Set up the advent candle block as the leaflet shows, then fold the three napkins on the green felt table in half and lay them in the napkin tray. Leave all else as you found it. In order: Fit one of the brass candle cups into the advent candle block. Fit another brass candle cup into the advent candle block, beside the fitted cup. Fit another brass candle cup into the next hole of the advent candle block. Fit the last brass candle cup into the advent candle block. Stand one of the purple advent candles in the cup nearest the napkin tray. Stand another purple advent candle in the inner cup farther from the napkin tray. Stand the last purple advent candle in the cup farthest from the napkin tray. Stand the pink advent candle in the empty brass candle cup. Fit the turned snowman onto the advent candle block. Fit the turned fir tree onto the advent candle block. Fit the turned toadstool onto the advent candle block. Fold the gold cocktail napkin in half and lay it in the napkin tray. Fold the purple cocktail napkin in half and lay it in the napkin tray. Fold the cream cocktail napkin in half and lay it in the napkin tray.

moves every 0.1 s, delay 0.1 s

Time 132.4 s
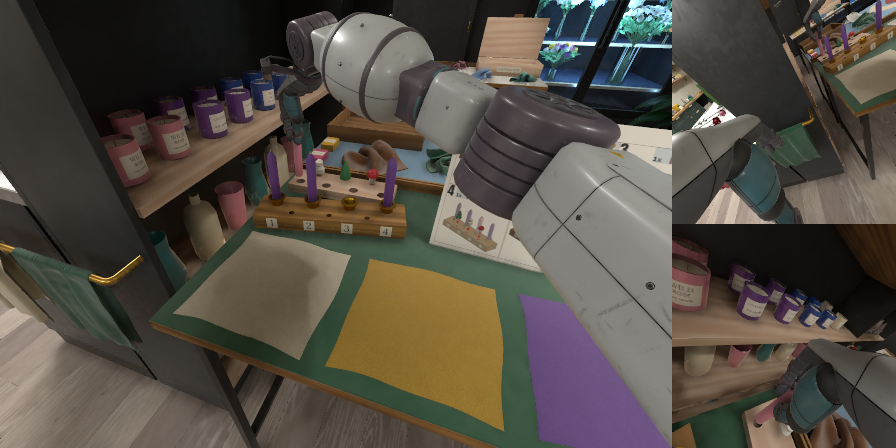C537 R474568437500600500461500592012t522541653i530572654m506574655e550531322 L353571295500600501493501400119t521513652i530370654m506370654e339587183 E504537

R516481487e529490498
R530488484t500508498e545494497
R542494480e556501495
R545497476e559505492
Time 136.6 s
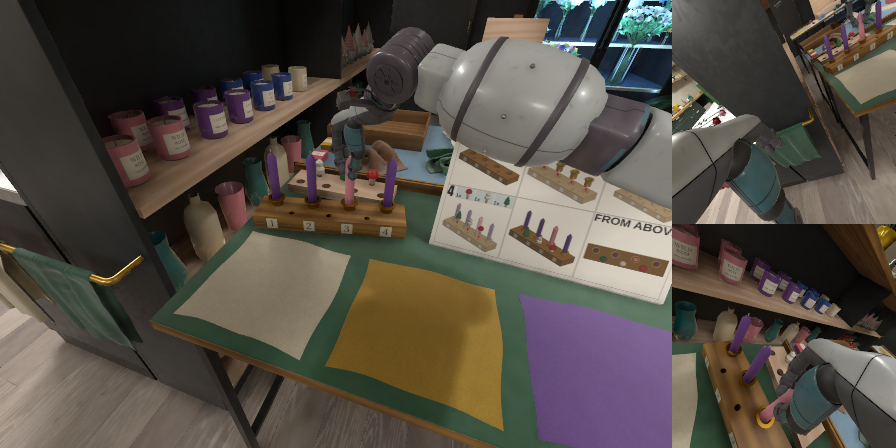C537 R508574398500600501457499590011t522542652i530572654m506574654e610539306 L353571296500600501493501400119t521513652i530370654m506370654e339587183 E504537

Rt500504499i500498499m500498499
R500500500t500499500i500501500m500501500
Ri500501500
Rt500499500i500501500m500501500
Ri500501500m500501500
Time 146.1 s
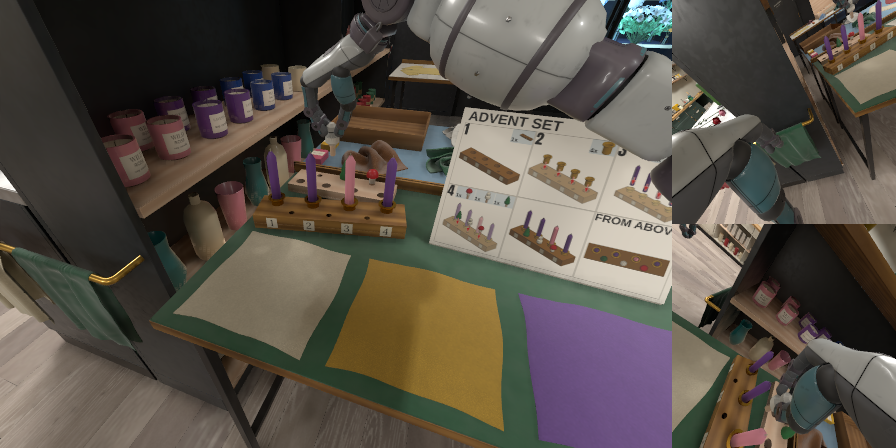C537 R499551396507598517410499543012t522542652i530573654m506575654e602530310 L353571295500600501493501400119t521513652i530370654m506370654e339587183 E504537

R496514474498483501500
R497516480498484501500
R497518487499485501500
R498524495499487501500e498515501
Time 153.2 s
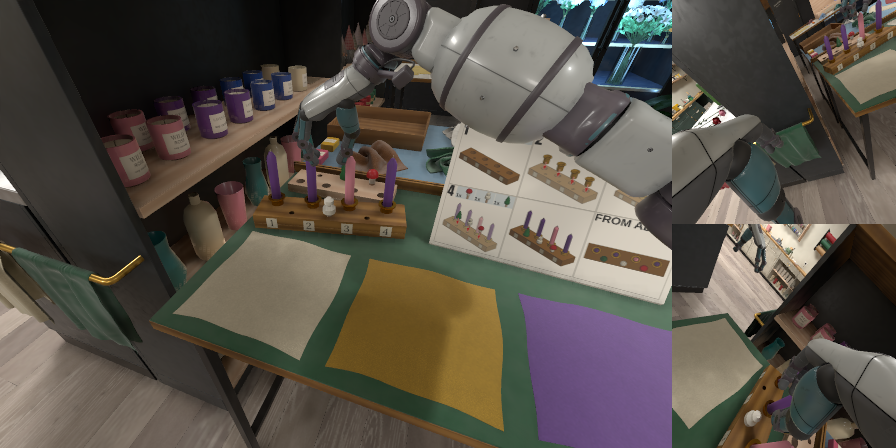C537 R497560388500599517401498511034t521531653i530585655m505585654e603541309 L353571295500600501493501400119t521513652i530370654m506370654e339587183 E504537

R501486518501520499500e498480501
R502489520501520499500t500498500i500501500m500501500
R503495522501519499500
R504499525501518499500i500501500
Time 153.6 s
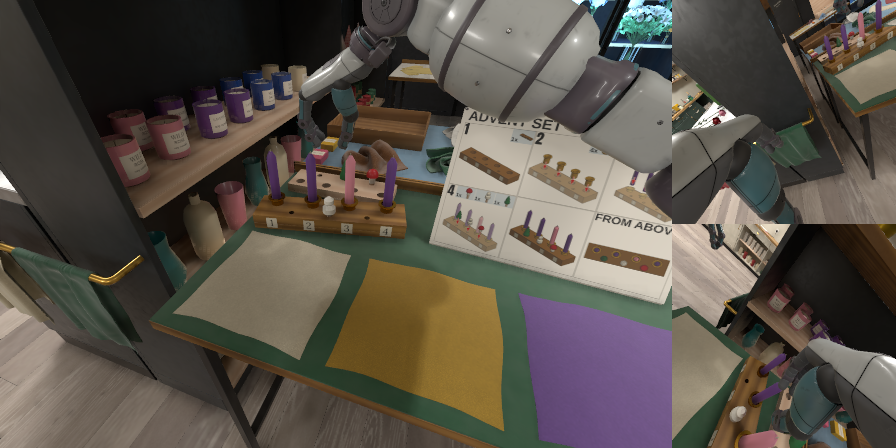C537 R498555395506599516406500535034t521531653i530585655m505586654e601533310 L353571295500600501493501400119t521513652i530370654m506370654e339587183 E504537

R506502531501518500500t500498500i500502500m500502500
R507502535501518500500
R508504539501518500500t500498500i500502500m500502500e484492506
R508504541501517500500e479491508
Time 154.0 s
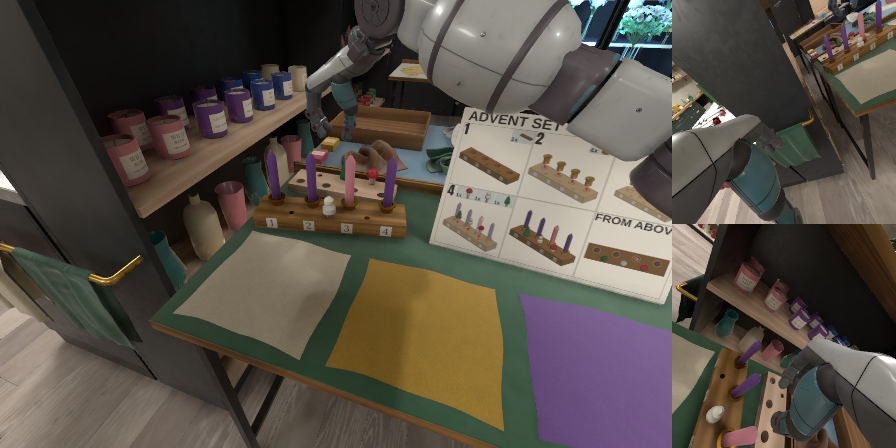C537 R500555408510599513420500560039t521528653i530588655m505588654e597530312 L353570295500600501493501400119t521513652i530370654m506370654e339587183 E504537

R508505541501516500500t500497500i500503500m500502500e477493508
R508506538501515500500t500499500i500501500e478496507
R507509533501513499500t501497500i500502500m500503500e478498507
R506511529501511499500e480501506
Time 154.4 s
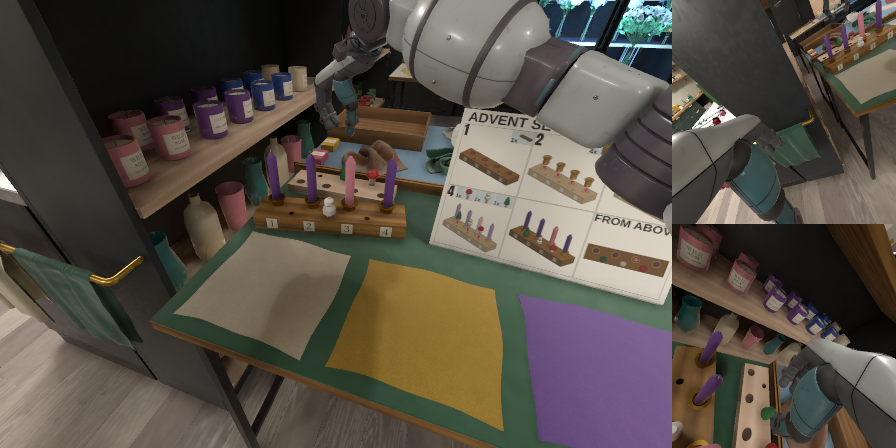C537 R504558424513599510436500577043t521527653i530590655m505590654e588527315 L353571295500600500493500400119t521513652i530370654m506370654e339587183 E504537

R503516525501509500500e483503505
R503524522501508500500
R503532521501507499500
R502537519501506499500
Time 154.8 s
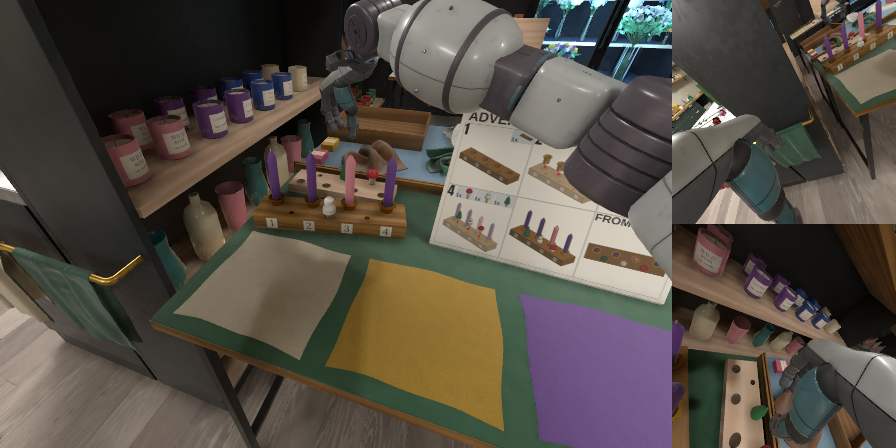C537 R506563433514599509445501584046t522525653i530591655m505592654e580528318 L353571295500600501493501400119t521513652i530370654m506370654e339587183 E504537

R501539516501504500500
R501537512501503500500
R501530508
R501523505e498508500
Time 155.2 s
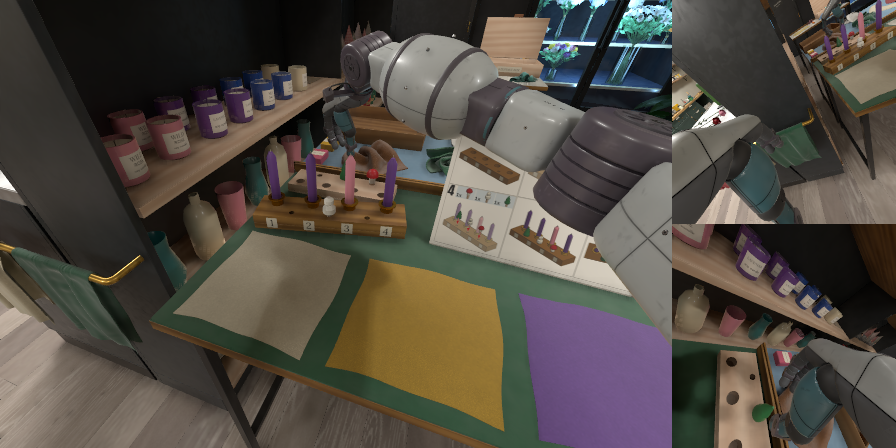C537 R506578439515599508451501587047t522525653i530591655m505592654e575536319 L353571295500600501493501400119t521513652i530370654m506370654e339587183 E504537

R501512503
R500504501
hold
hold
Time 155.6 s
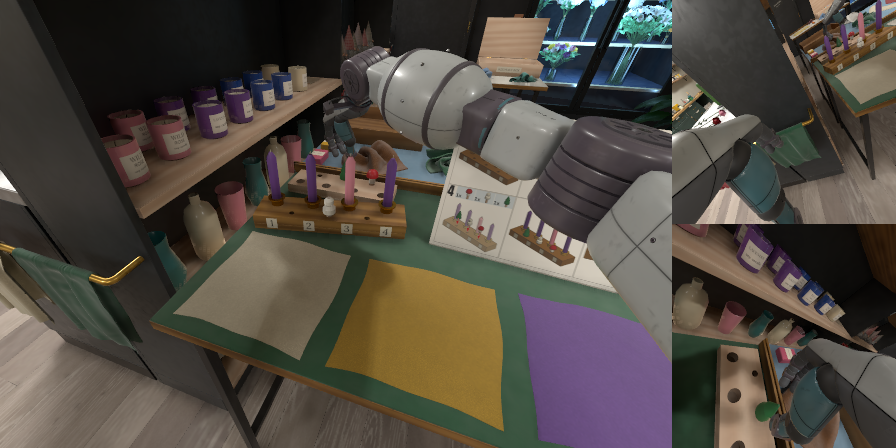C537 R507584441515598508451500587047t522525653i530591655m505592654e574538319 L353571295500600501493501400119t521513652i530370654m506370654e339587183 E504537

hold
R500503499m501499500
R501506498t500501500i500499500
R501510498500501500500m500499500
R502513499t500502500m500499500
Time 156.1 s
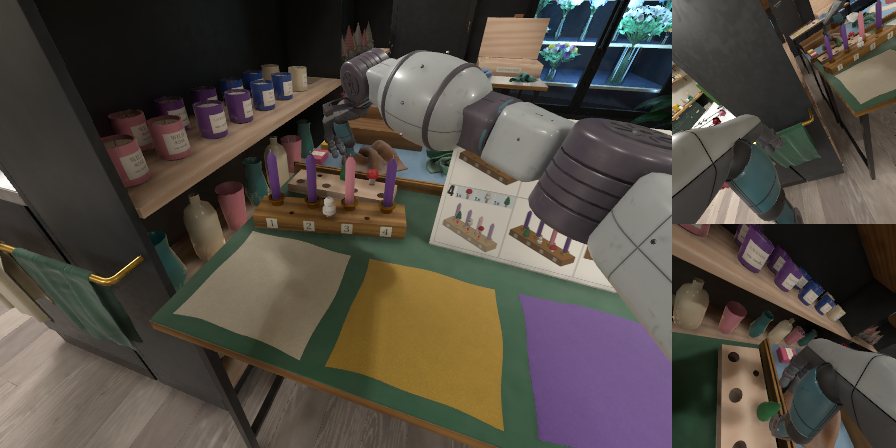C537 R507585440515598508451500587046t522525653i530591655m506591654e575539319 L353571295500600501493501400119t521513652i530370654m506370654e339587183 E504537

R501515499t500503500i500498500
R501516499t500506499i500495499m500498500
R500515499t499500500i500499500m500501500
R500514500t500503500i500498500m500499500
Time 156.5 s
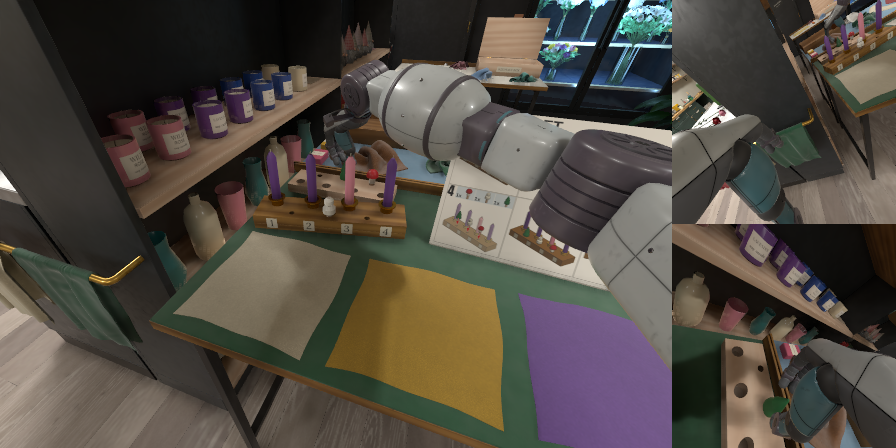C537 R507591440515598508452500588041t522528653i530588655m506590654e576542319 L353571295500600501493501400119t521513652i530370654m506370654e339587183 E504537

R499511500t500498500i500501500m500499500
R499508500t500499500i500501500
hold
hold
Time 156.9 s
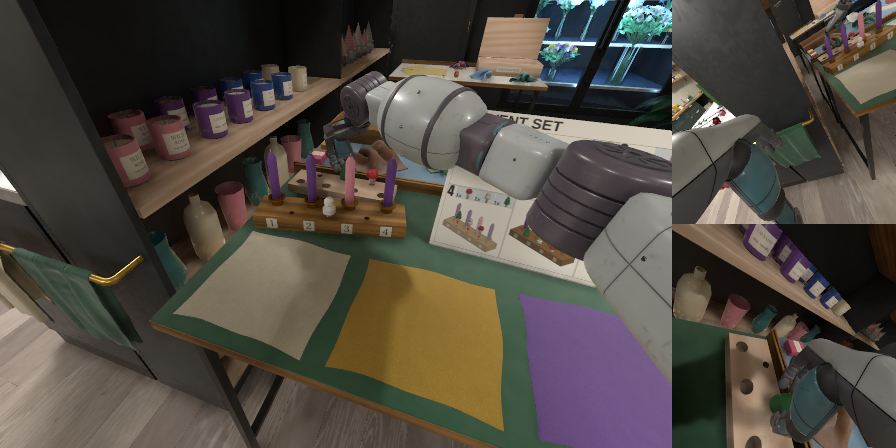C537 R507596440516598508452500588040t522528653i530587654m506589654e576544319 L353571295500600501493501400119t521513652i530370654m506370654e339587183 E504537

hold
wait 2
Rt500503500i500497500m500497500
Rt500506500i500493500m500494500
Rt500509500i500490500m500491500
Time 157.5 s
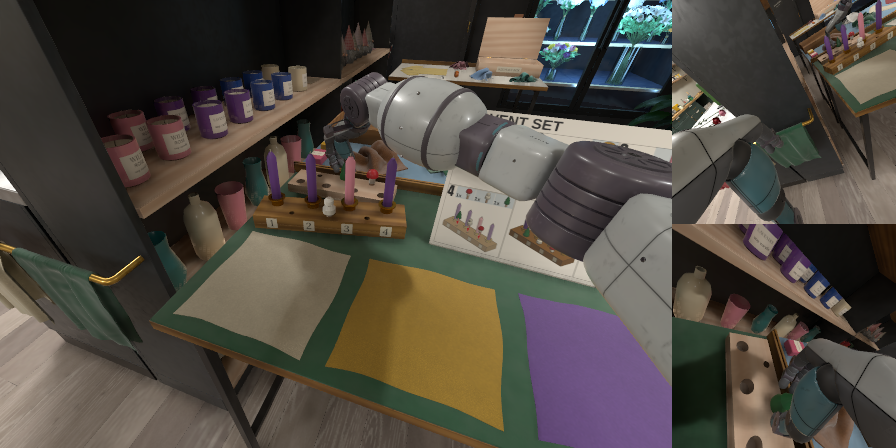C537 R507596440516598508452500588038t522529653i530587655m506587654e576545319 L353571295500600501493501400119t521513652i530370654m506370654e339587183 E504537

Rt500510500i500489500m500489500
Rt500510500i500495500m500489500
Ri500495500m500496500
Rt500499500i500498500
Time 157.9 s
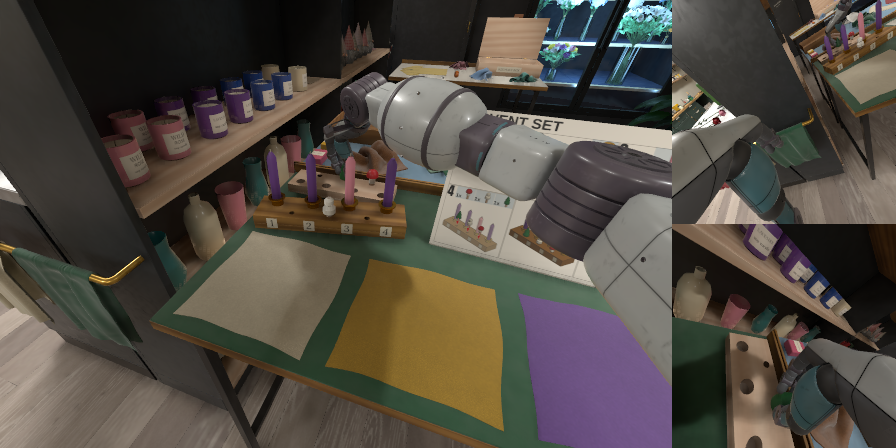C537 R507596440516598508452500588018t522538653i530577655m506576655e576544319 L353571295500600501493501400119t521513652i530370654m506370654e339587183 E504537

Rt500504498i500494498m500499499
Rt501509497i499492497m500497498
Rt501514496i499491497m500496498
Rt501509498i500495499m500498499
